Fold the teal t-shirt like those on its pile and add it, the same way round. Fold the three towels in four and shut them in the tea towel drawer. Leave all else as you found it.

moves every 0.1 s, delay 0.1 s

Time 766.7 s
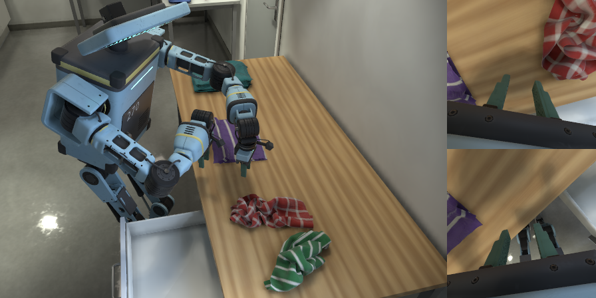C540 R482757531500600500464500407041e453710460 L523757516500600500464500407040e501689589

B511528579
B511527576
B511526572
B510524566
B509521559
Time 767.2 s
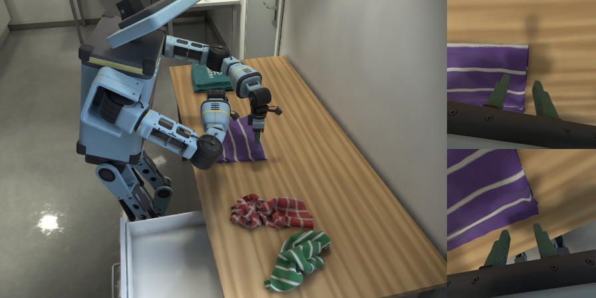C540 R496757573500600500495500400041e487710493 L539757571500600500495500400040e497689630

B508518551
B506514542
R500500499 B505511531
B504507521
B502503510
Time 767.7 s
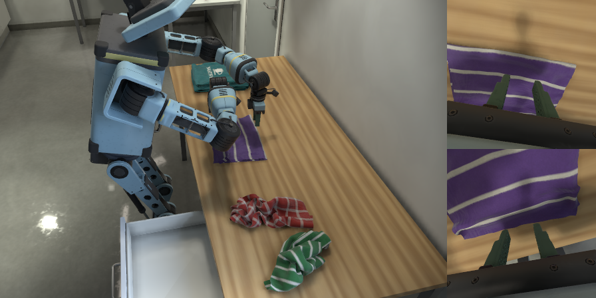C540 R497757595500600500511500401041e503710517 L540757601500600500511500401040e488689654

hold
hold
hold
hold
hold
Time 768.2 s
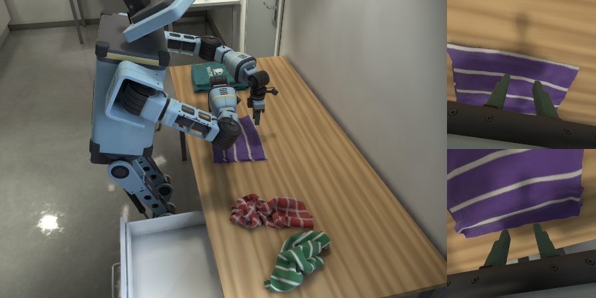C540 R497757596500600500512500401041e504710519 L540757602500600500512500401040e487689656

hold
hold
R499515502 L499515502
R498530504500499500500 L499531504
R497537505 L498539505500499500500
R498535506500499499500 L499536505500499500503
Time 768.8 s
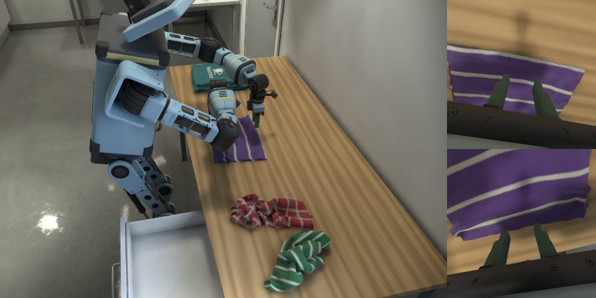C540 R497764597499600500512500401041e502713520 L540764603500600500512500401040e486693656

R498535505 L498536506500499500500
R497533505 L499534505
R498521503 L500521503
L500508501
L500500500500500500497
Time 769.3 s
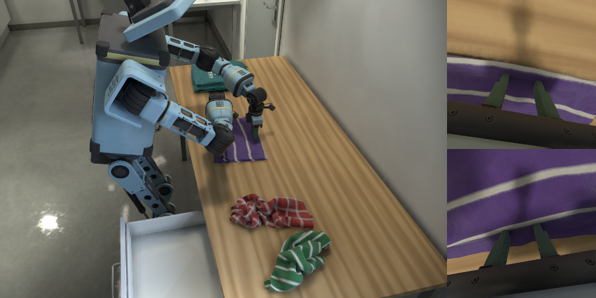C540 R496781599500600500513500401041e498720523 L539781605500600500513500401043e484701653

hold
hold
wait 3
L500500500500500500503
R500500499 L500500499
hold
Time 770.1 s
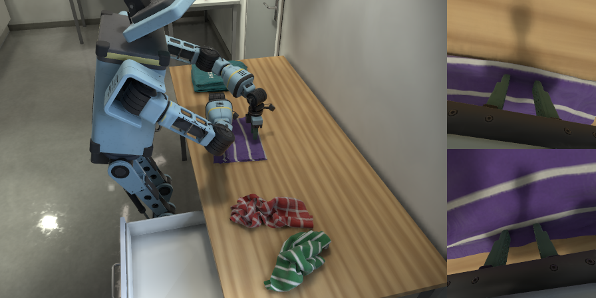C540 R496780599500600500513500401041e498720523 L539781605500600500513500401042e484701653

L500500499500500500497
hold
hold
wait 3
R500502500 L500502500500500500503
R500503500 L500504500
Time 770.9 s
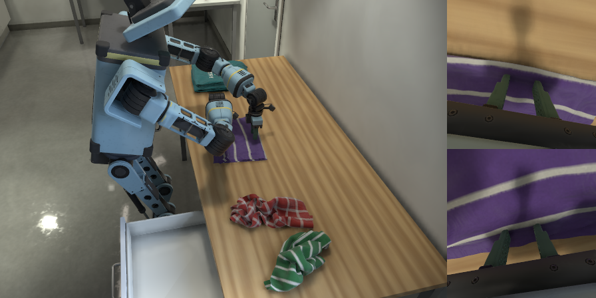C540 R496781599500600500513500401041e498720522 L539781605500600500513500401040e484701652

R500504500 L500504500
R500503500 L500503500500500500497
R500503500 L500504500
R500504500 L500504500
L500504500
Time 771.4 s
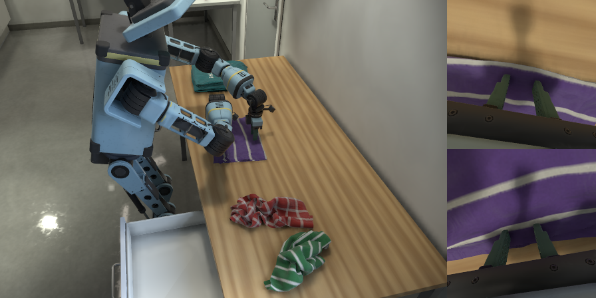C540 R496782599500600500513500401041e497721522 L539783605500600500513500401040e483702652

R500503500 L500505500
hold
R500503500500499500493 L500504500500500500494
hold
R500503500500500500500 L500503501
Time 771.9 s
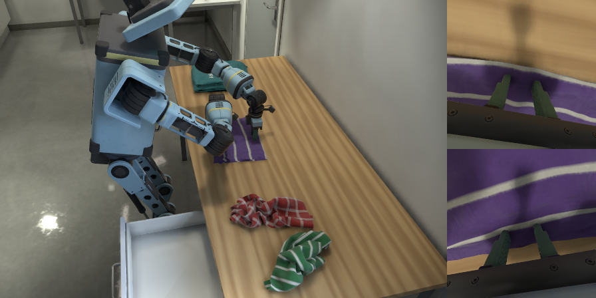C540 R496782599500600500513500401037e497721523 L539783605500600500513500401034e483702651

hold
R500502500500500500494 L500503501500500500494
hold
hold
R500503500
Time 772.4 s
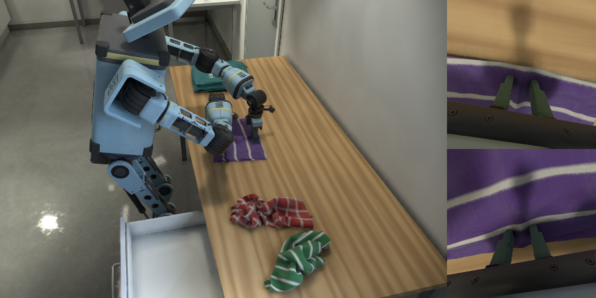C540 R496782599500600500514500401029e497721523 L539783605500600500513500401028e483702651

R500503500500500500493 L500503501501499500493
hold
L500503501500500500500
hold
R501503499500500500494 L499504501500500500495
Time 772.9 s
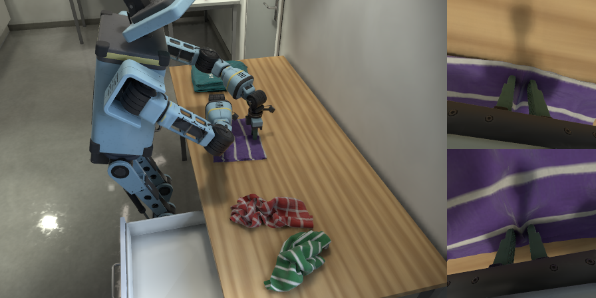C540 R496782599500600500514500401022e497721523 L539783605500600500513500401022e483702651

hold
hold
hold
R500503500500500500494 L500504501500500501493
hold
hold
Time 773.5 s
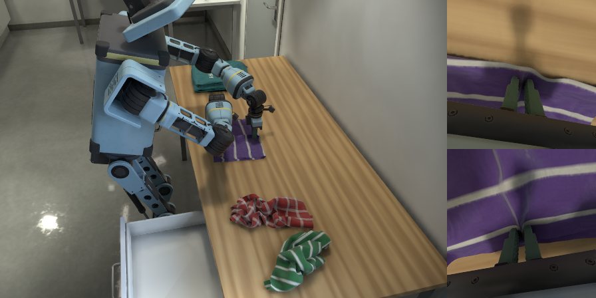C540 R496782599500600500514500401011e497721523 L539783605500600500513500401011e483702651

hold
R500504499500500500496 L499503501500500500496
hold
R500503500 L500504500500500500504
R500503500500500500503
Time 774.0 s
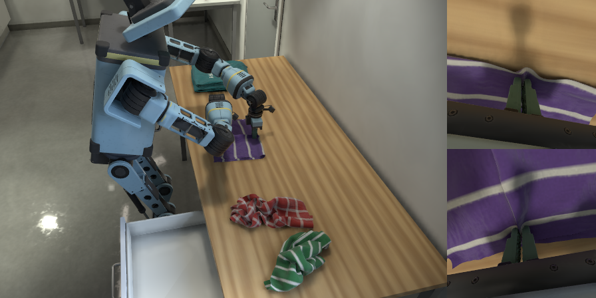C540 R496782599500600500514500401006e497721522 L539783605500600500513500401004e483702652

R500503500500500500495 L499504501500500500495
L499504501
R500504499
hold
hold
R501503499
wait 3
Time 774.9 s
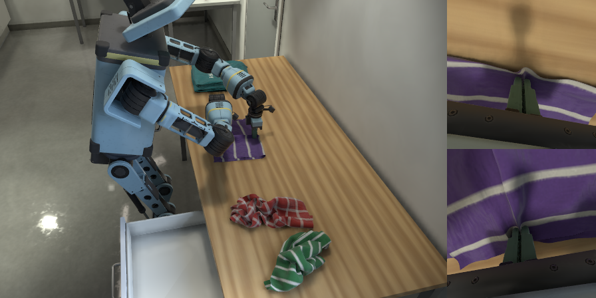C540 R496782599500600500514500401003e497721522 L539783605500600500513500401002e483702652

hold
R500492499 L499491501
R501480499 L499478501501500501500
R501472500 L501469501
R499472500499501500500 L499470500
R500472500 L499470500
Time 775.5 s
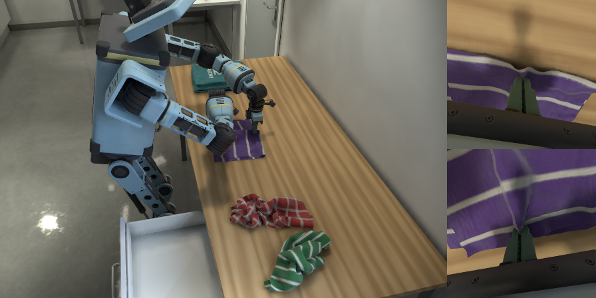C540 R496773599500600500514500401003e499719522 L539774605500600500513500401002e485698655

R500472500 L500470501
R500472500e508487502 L500470501
R500472500 L499471500
R500471500 L499471500
R500471500e510481503 L499471500
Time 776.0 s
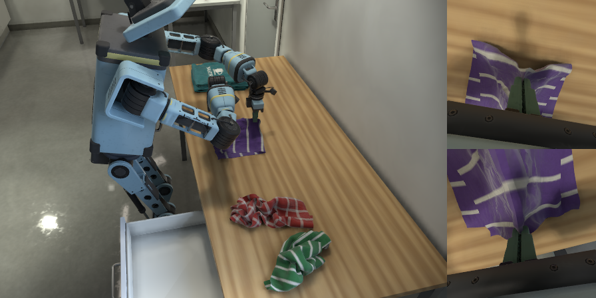C540 R496757599501600500513500401003e503713523 L539757605500600501513501401002e486690659

R500471500e513474503 L500471500
R500471500e513470503 L500471500
R500471500e512470503 L500470500
R500472500e510470502 L499472500
R500483500e506481501 L499484500
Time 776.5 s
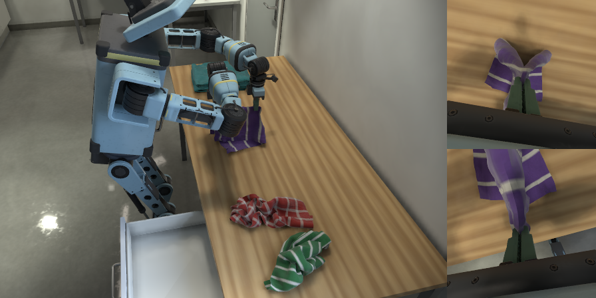C540 R496741599501600500513500401003e509699524 L539741605500600500513500401002e487682662

L500494500
R500501500
hold
hold
hold
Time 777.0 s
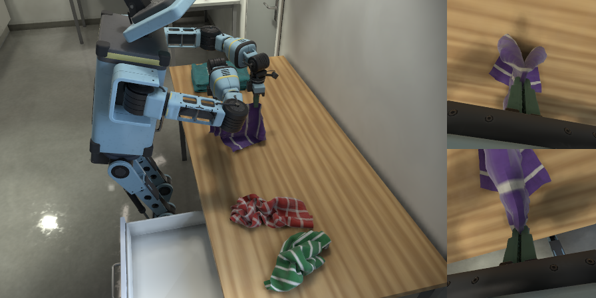C540 R496738599500600500513499401003e511694525 L539738605500600501513501401002e487679662

hold
hold
hold
hold
hold
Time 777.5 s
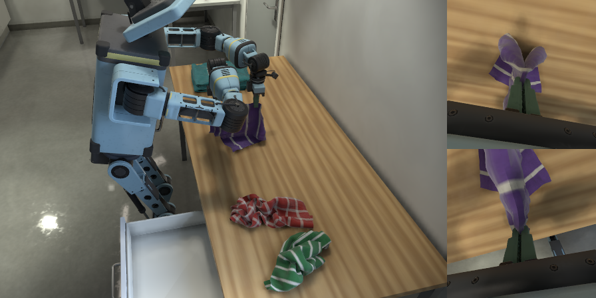C540 R496738599500600500513499401003e510694525 L539738605500600501513501401002e487679662

hold
hold
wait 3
R500510500 L500510500
R500520500 L501520500
R500524500 L501525500
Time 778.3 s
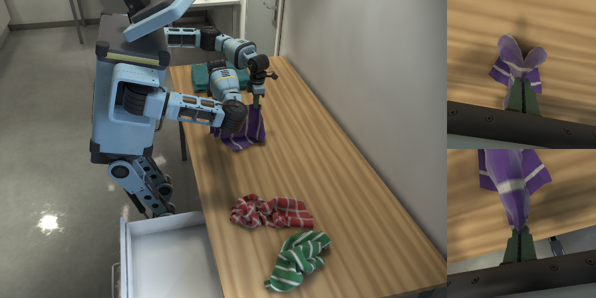C540 R496741599500600500513499401003e510695525 L539741605500600500513501401002e487680662

R500522500 L501522500
R500523500 L500523500
R500524500 L501523500
R500523501501499500500 L501524500
R500523500 L500523499
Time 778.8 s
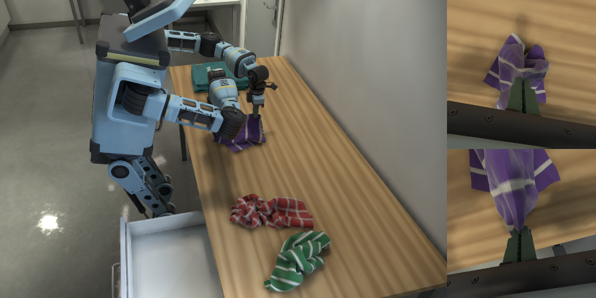C540 R496754599500600500513500401003e508702524 L540754605500600501513501401002e487687660

R500523500 L500523500
R499523500 L501523500
R499523500 L500523500
R500523500e496507500 L500523500
R500523500e496507500 L500523500
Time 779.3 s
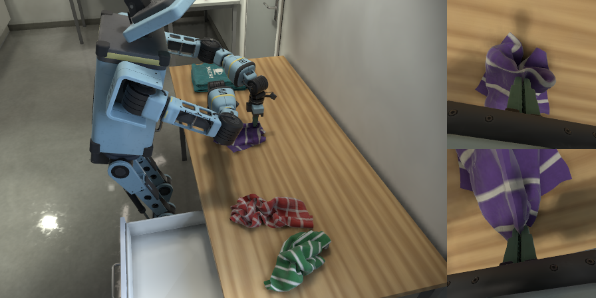C540 R496766599500600500514500401003e505708523 L540766605500600500513500401002e486693658

R500523500e496508501 L500523500
R500524500 L500524500
R500521500 L501521500
R500513500 L500513500500500499500
hold
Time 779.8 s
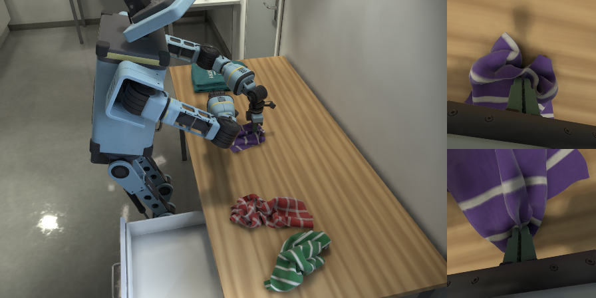C540 R496778599500600500514500401003e503712523 L539778605499600500513500401002e484699654

hold
hold
R500487499500500501538 L498488502500500501538
R501473498 L497475504
R502468497 L496468505
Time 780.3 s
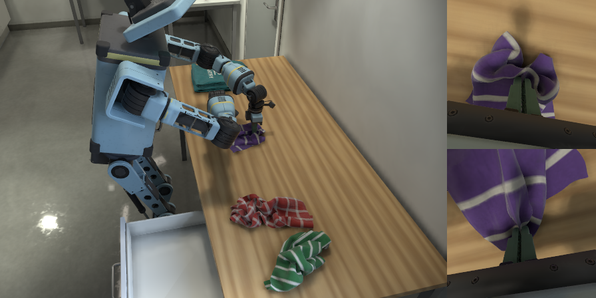C540 R496775599500600501514501401010e503712523 L539775606500600500513500401011e484699655

R502471494 L493472506
R505477488 L488477510500499500500
R508484483500499500500 L482484513499498500500
R511490478499498500500e505489479 L477490516
R512492476499498500500e505489477 L475492518500498501500
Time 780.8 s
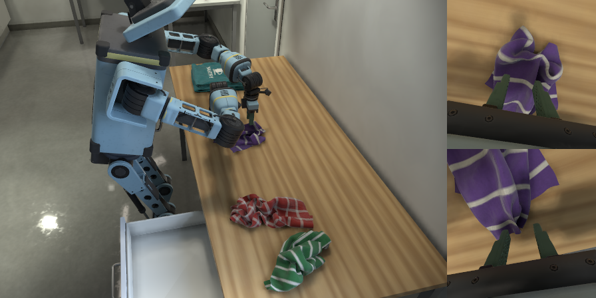C540 R498763593500600501515501401041e506706517 L533763611500600500515500401040e483692667

R513493476500498500500 L474493519500497501500
R512494475500498500500 L474494518
R513492475500498500500 L475493518500498500500
R512493475499498501500 L474493518500498500500
R512493475499498501500 L474494518500498501500
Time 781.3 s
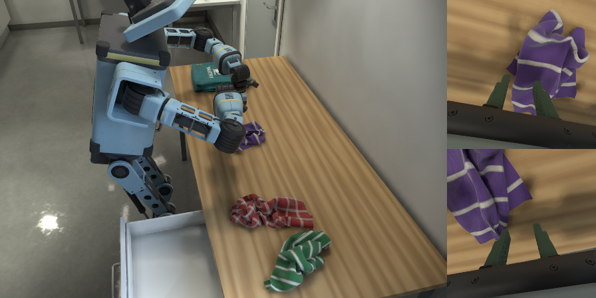C540 R505758580500600500518500402041e507701504 L519759622500600500519499402040e477690683

R512493477500498500500 L476494517500498501500
R508496486 L485496510
hold
hold
hold
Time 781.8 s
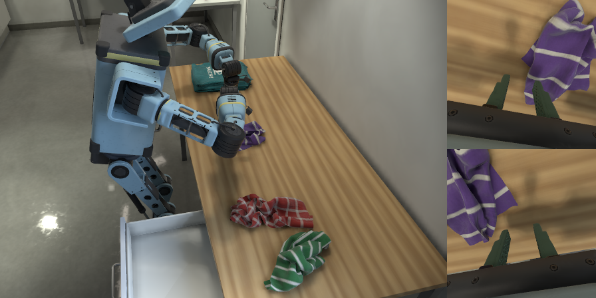C540 R508756572499600500521500402041e506699495 L511756627500600499521500402040e471688692

R504510504501494500497 L503511502499500500497
R509519509502488501495 L505522503498499499496
R511523511502486501500 L505527504497499499500
R511521511503487501500 L506525504497500499500
R509522510503487501500e499505508 L506525503497500499500
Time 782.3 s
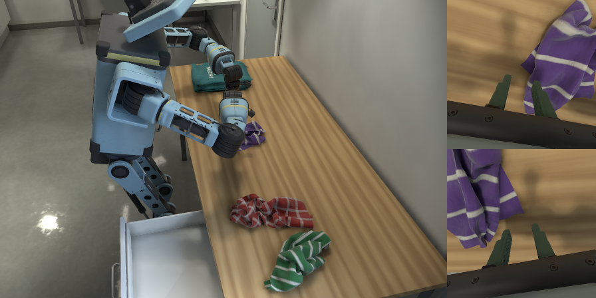C540 R512764575498600503536503407036e506701497 L514765629500600496522496402036e470692692

R508523509503488500500e499505508 L505525502497500499500
R505524506502492500500 L503523501
R502526502 L501523500500500500497
R501523501 L502519494
R500520500 L503514489
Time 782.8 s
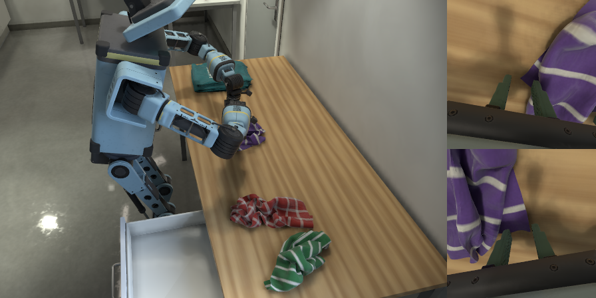C540 R515777579496600506549507413036e505705501 L515778629501600494522494403033e468699690

R500512499 L502508491
hold
hold
L500500501
hold
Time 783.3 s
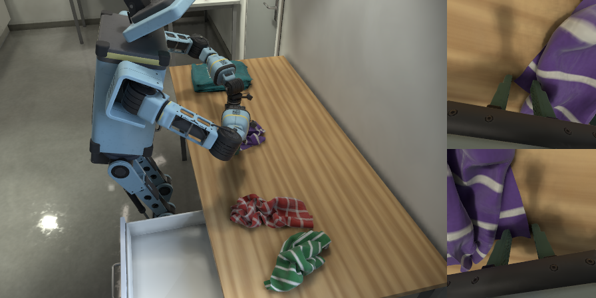C540 R515781578497600506549507413036e503708502 L516781626501600493522493403033e470701687

hold
R500500500
R500501500 L500501500
R500502501 L500502500
R500503501 L500503500
R500503500 L500503500
R500503500 L500503499
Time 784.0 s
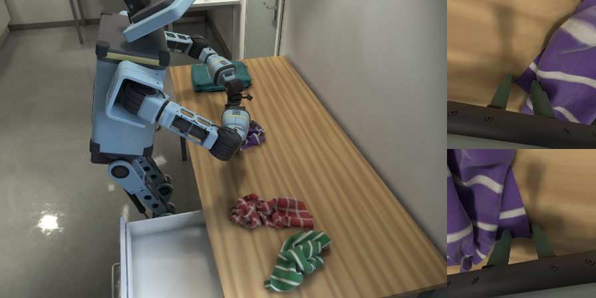C540 R515782579497600506549507413036e503708502 L516782626501600493522493403033e470701687

R500503500 L500503499
hold
L501502500
L501503500
R500502500500500500493 L500503500500500500495
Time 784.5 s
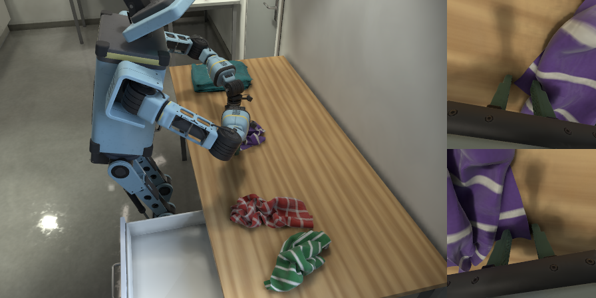C540 R515782579497600505549506413036e503709502 L516783626501600493522493403033e470702686

R499502501 L501504499
R498502502501500500490 L501503496499500500492
R497501504 L501502494
R497502505501500501490 L501502494499501499490
R497502505501500501490 L501502495
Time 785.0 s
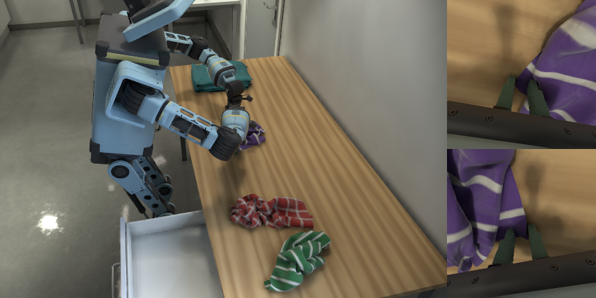C540 R515782579497600505549506413024e503709502 L516783626501600494522494403023e470702686

R497501504501500500495 L500502498500500500497
R497501504 L501502497
R498502503500500500497 L501502497500500501497
R499502503 L501502496
R499502502500500500495 L500502497500500500495
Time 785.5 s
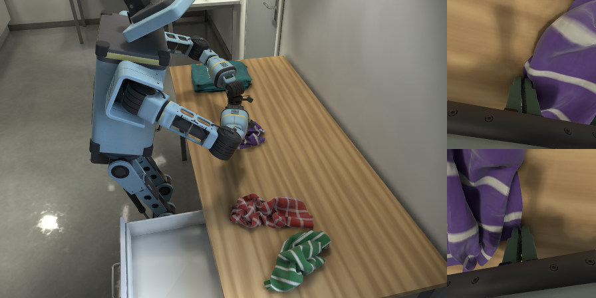C540 R514782581497600506549507413004e503709504 L517783623501600493522493403004e471702685

R498502502 L500502497
R498502502 L500503497
R498502502
hold
R499503500
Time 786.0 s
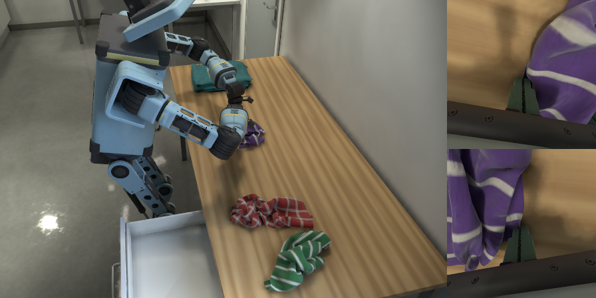C540 R513782582497600506549507413002e503709505 L517783622502600493522493403002e471703684

hold
hold
R501488497499502498500 L496487503502496499500
R503473493498504495500 L492471506504492498500
R505464492498505494500 L491462508505490496500
R504465492497506494500 L490463508504490497500
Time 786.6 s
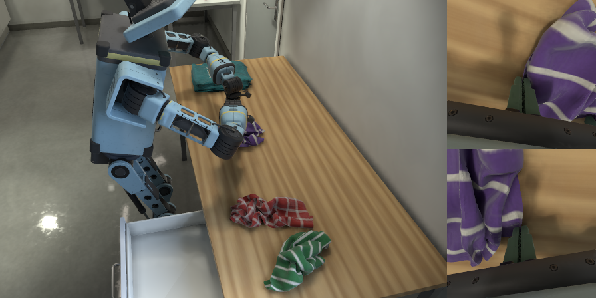C540 R514774580502600504546503411002e504707503 L515775624505600497529496404002e471700687

R505464493498506495500 L491463507503491497500
R505463493500505496500e506480492 L492462506502492497500
R505464493501505497500 L493464505501493498500
R505463493501505498500 L494463505500494498500
R505463494500504498500 L493463505500494498500
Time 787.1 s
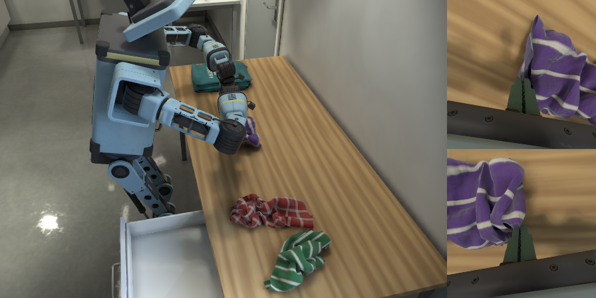C540 R516755576511599503537499407002e507698498 L511755627511599502543497410002e469690694

R505462494501504498500 L493462506500494498500
R505462494501505498500 L494462505500494498500
R505463494501505498500e504479494 L495463504500494498500
R505462494501504498500 L496463504500494497500
R505462495501504498500 L496463504500495497500
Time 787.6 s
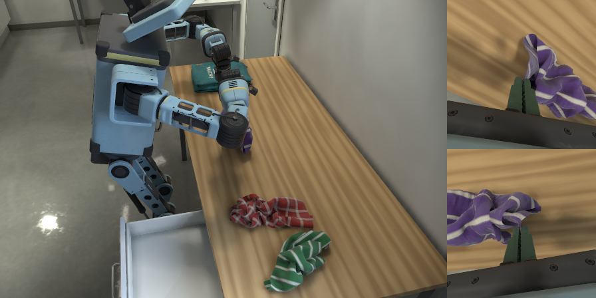C540 R519734573515599504529499404002e509688494 L508734630515599503553494415002e467681698

R504462496501503497500 L497461504500497497500
R503462497501502497500 L499462503501498497500
R503461498501501497500 L500462503501499497500
R502462499500501497500e502476501 L501462502501499497500
R502462499500501497500e501467500 L501461502500499497500
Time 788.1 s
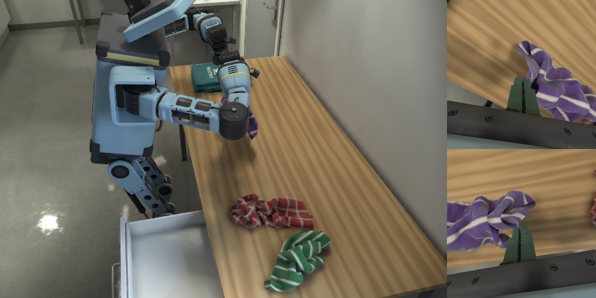C540 R521713571520598505525500403002e510678493 L507713632521598504556491418002e466671700

R502461499501501497500e500466498 L501461502500499497500
R502461498501501497500e498469498 L501462502501499497500e499478499
R502461498501501497500e496466498 L501461502501499497500e498475498
R503460499501501496500e495467498 L501460502501499497500e494469499
R502463499501501497500e494469498 L500462502501499497500e494470498
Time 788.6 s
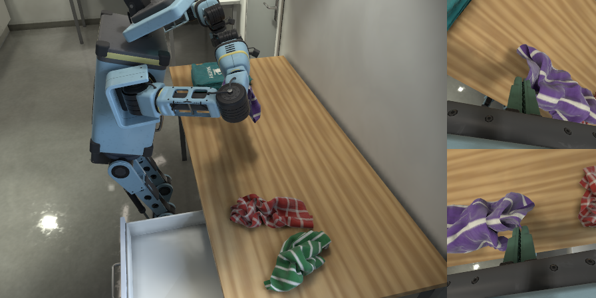C540 R522692570526596506524500403002e509660492 L508692633527596505557489418002e465659700

R502461499501501497500e492468498 L501461502500499496500e493471498
R503461498501501497500e492471499 L501462502500499496500e490470498
R502461499501501496500e490469499 L501461503501499497500e491472496
R502461499501501496500e489470499 L501461502501499497500e490472495
R502461499501501497500e488472500 L501461502500499497500e489471495
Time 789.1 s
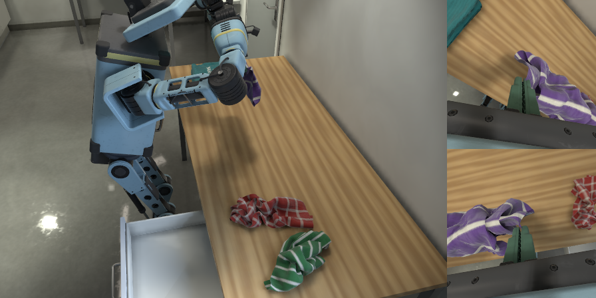C540 R522671570533594507522500402002e505644492 L508671635533594507557486419002e461643699

R502464499501501497500e487472499 L501463502500499496500e487472495
R501478499e490481499 L500478501e492484496
Le498494498
R501500500
hold
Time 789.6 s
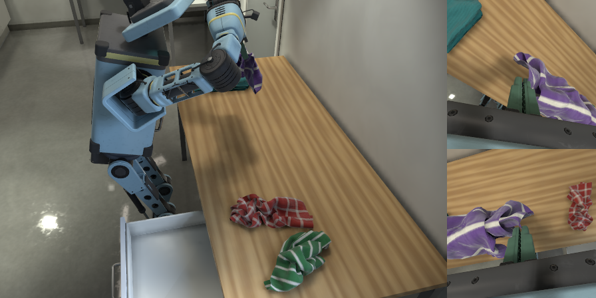C540 R523659569536593508521500402002e500632492 L508659635536593508557484420002e456633697

hold
hold
hold
hold
hold
